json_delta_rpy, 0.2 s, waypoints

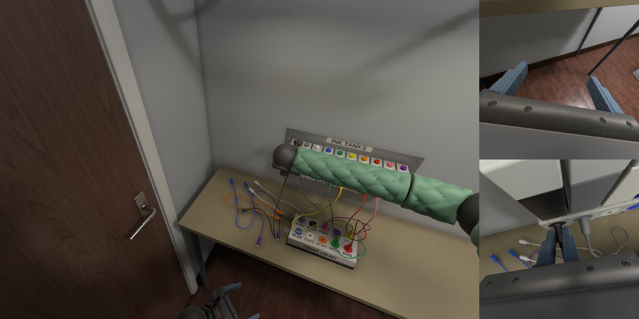R 845 -170 1020, 55 -22 -81, -38 -93 0, 13. L 417 -6 813, 48 -72 -50, -83 -56 0, 100. Base. Camera 142 4 1673, 76 3 -65, 4 -100 0

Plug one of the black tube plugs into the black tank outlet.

{"right": {"position": {"x": 6.9, "y": -3.8, "z": 0.3}, "rotation": {"roll": -0.3, "pitch": -1.1, "yaw": -0.1}, "grip": 0.00}, "left": {"position": {"x": 0.1, "y": -0.1, "z": -0.2}}, "base": {"forward": 0.1, "left": -0.1, "turn_left": 0.0}}
